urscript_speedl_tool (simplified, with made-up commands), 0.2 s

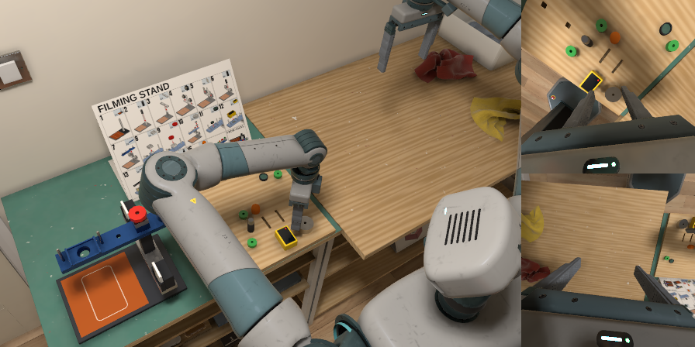R 401 776 1063, 0 100 0, -90 0 -44, 128. L 120 1039 732, -1 100 0, 20 0 98, 64. Camera 1123, 1 76 64, 100 -2 0

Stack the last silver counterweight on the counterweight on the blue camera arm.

right: speedl(in_tool([0.000, 0.000, 0.000, 0.00, 0.00, 0.00]), a=5)
right: rq_move(0)
left: speedl(in_tool([-0.057, 0.027, 0.047, 0.00, 0.00, 0.00]), a=5)
left: rq_move(127)
